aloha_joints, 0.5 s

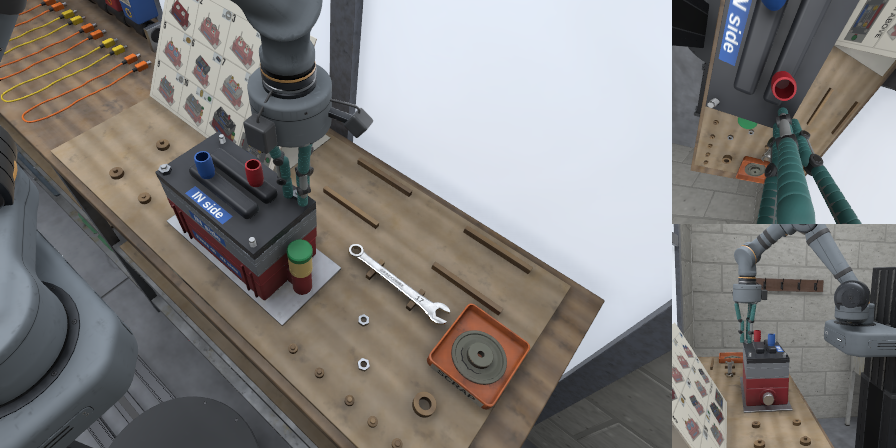R joints -61 90 27 101 -16 61 158, 458 -44 1041, 0 0 -100, 39 92 0, 17. Torso joints 834. Base. Camera 155 -365 1560, 46 37 -81, 65 -76 2
[-1.063, 1.575, 0.472, 1.760, -0.287, 1.057, 2.751, 0.13, 0.834, 0.000, 0.000, 0.000]

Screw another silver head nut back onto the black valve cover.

[-0.993, 1.508, 0.434, 1.814, -0.274, 1.037, 1.812, 0.21, 0.834, 0.000, 0.000, 0.000]
